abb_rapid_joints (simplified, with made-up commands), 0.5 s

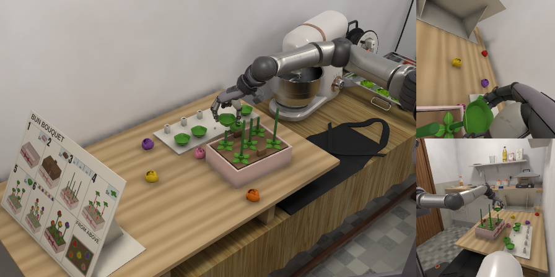R joints 92 65 92 92 -117 -70 52, 581 -316 297, 0 1 -100, 94 -35 0, 45, tips 13 8 105, 20 66 106, 6 66 106, -8 36 47. Torso joints 703. Base. Camera 870 934 1167, -15 -79 -59, -99 17 2
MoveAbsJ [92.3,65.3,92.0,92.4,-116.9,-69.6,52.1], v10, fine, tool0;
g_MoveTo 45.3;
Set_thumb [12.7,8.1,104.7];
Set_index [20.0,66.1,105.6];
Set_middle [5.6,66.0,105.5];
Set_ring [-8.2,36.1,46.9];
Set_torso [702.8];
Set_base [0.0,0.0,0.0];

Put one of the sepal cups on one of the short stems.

MoveAbsJ [91.0,65.3,90.7,92.8,-118.0,-68.1,54.3], v40, fine, tool0;
g_MoveTo 30.7;
Set_thumb [12.9,16.9,104.4];
Set_index [19.6,61.7,105.3];
Set_middle [5.5,60.9,104.5];
Set_ring [-8.2,36.2,46.8];
Set_base [0.1,0.1,0.0];
